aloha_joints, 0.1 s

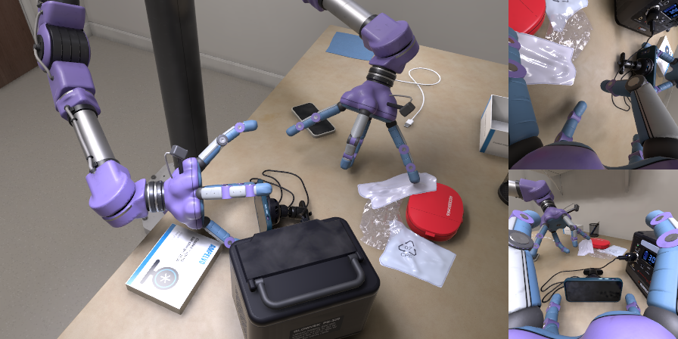R joints 20 27 53 143 -82 54, 707 -336 109, 61 79 -2, 55 -45 -70, 195, tips 0 -122 172, 122 0 172, 0 122 172, -122 0 172. L joints 52 -15 31 52 -82 138, 759 -101 57, 14 -62 -78, 30 -72 63, 46, tips 0 33 179, 146 0 158, 0 -33 179, -146 0 158. Camera 1114 -758 736, -50 51 -70, 71 70 0
[0.902, -0.269, 0.542, 0.899, -1.431, 2.402, 0.23, 0.000, 0.033, 0.179, 0.146, 0.000, 0.158, 0.000, -0.033, 0.179, -0.146, 0.000, 0.158, 0.343, 0.472, 0.932, 2.501, -1.424, 0.946, 1.00, 0.000, -0.122, 0.172, 0.122, 0.000, 0.172, 0.000, 0.122, 0.172, -0.122, 0.000, 0.172]

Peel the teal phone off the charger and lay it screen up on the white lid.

[0.902, -0.268, 0.541, 0.900, -1.431, 2.401, 0.23, 0.000, 0.032, 0.179, 0.146, 0.000, 0.158, 0.000, -0.033, 0.179, -0.146, 0.000, 0.158, 0.347, 0.467, 0.931, 2.492, -1.419, 0.947, 1.00, 0.000, -0.121, 0.171, 0.122, 0.000, 0.172, 0.000, 0.122, 0.172, -0.122, 0.000, 0.172]
